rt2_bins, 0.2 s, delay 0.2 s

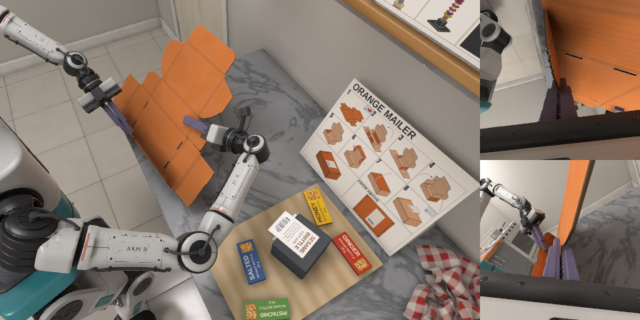R 526 -110 964, -8 97 -24, 68 -12 -72, 3. L 403 61 885, 0 -77 -63, 96 -17 20, 3. Base. Camera 148 -666 1694, 42 39 -82, 67 -74 0

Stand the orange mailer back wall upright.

0 136 127 120 125 106 129 255 131 128 126 127 128 128 255 128 128 128
